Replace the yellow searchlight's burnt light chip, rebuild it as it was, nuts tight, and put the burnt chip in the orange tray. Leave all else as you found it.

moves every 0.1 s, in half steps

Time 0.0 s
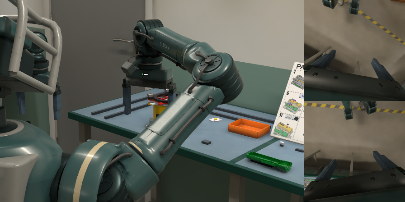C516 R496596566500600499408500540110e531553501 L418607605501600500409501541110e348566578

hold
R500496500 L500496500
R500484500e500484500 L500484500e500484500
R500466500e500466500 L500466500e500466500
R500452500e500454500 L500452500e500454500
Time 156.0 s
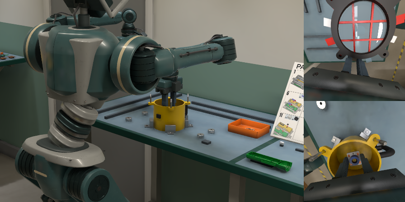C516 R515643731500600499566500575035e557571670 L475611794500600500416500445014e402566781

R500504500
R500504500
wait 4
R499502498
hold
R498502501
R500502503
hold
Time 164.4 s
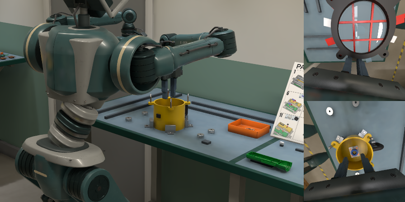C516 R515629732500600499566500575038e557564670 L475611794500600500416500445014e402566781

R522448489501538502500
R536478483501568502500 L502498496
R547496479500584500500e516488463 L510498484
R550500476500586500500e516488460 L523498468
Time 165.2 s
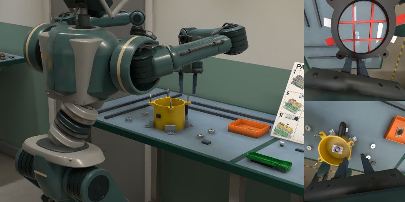C516 R534622723500600500596500473038e563559654 L487611777500600500417500445014e410566780

R550500476500586500500 L556498414
R552500478500588500500 L557498413499502498500
R550502476500588500500 L559498414e567490483
R548504476500586500500 L557500416e570486478
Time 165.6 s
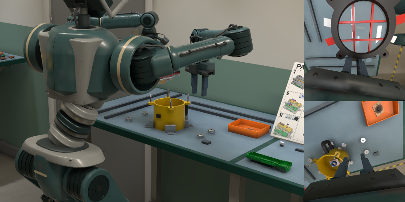C516 R543622719500600500567500426038e565559646 L497611761500600500416500446014e424564778

R545508478500586500500 L552500422
R540516482500584500500e504498476 L544506434
R536526483500572500500 L529518457
R530540486500552500500 L515536477
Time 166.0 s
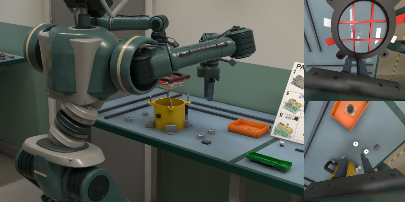C516 R553627714500600500510500401038e566559641 L507614747500600500416500446014e435564773

R522572489500528500500 L505542491
R513596494 L500538497
R507602496 L500530500
R502592499 L500522500
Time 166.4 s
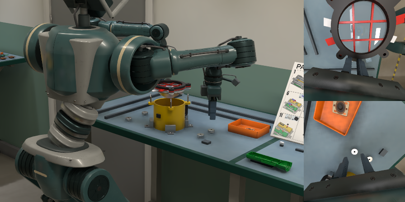C516 R556646713500600500503500400038e568567641 L507622747500600500416500446014e436568773

R500570500 L500510500
R500550500
R500526500 L500498500
hold
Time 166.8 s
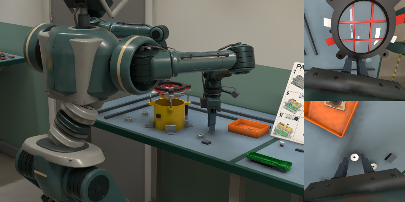C516 R555655713500600500503500400038e568572643 L507623746500600500416500446014e436569774

hold
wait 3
L500504500
L500508500
L500510500
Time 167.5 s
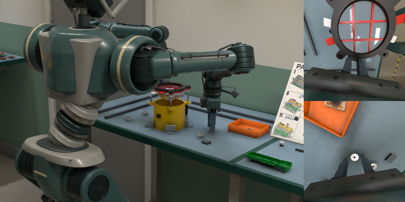C516 R555655713500600500503500400038e568572643 L507624747500600500416500446014e436569774

L500510500
L500510500
L500510500
L500510500
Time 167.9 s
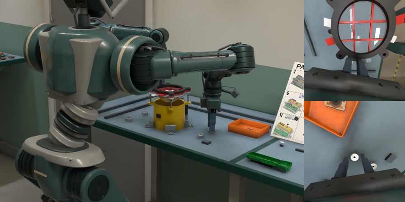C516 R555655713500600500503500400038e568572643 L507625747500600500416500446014e436571774

L500512500
L500512500
L500510500
L500508500
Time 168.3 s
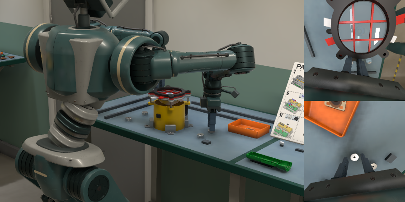C516 R555655713500600500503500400038e568572643 L507628747500600500416500446014e436572774

L498510501
L498510501
L498510501500500500500
L500510500
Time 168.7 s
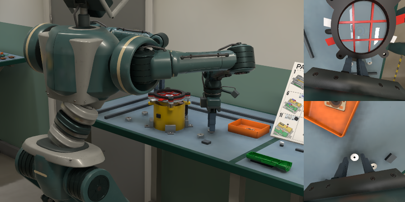C516 R555655713500600500503500400038e568572643 L507630747501600500416500446014e436573774

L500512500
L500512500
L500510500
L500510500
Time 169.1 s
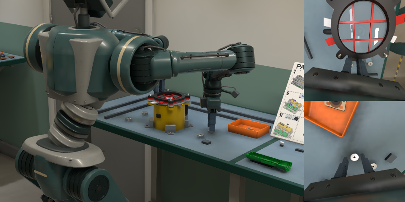C516 R555655713500600500503500400038e568572643 L507633747500600500416500446014e436575774

L500510500
hold
L500498500
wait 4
L500500500
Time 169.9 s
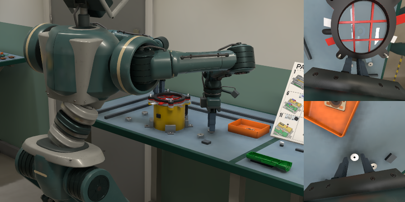C516 R555655713500600500503500400038e568572643 L507634747500600500416500446014e437575774

L500500500500500500510
L498500501500500500507
hold
hold
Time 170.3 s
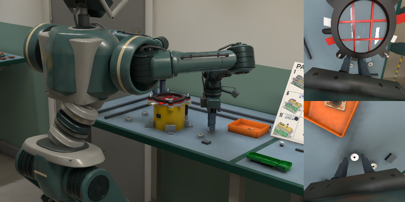C516 R555655713500600500503500400038e568572643 L507634747500600500416500446021e436575774

hold
R500508500
R500520500
R500520500
R500510500
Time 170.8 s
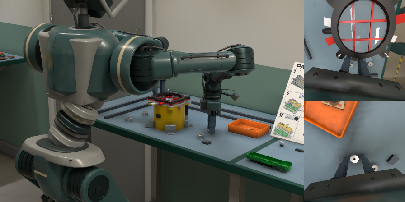C516 R556657713500600500503500400038e568574644 L507634747500600500416500446021e436575774

hold
hold
R500500500500500500462
hold
hold
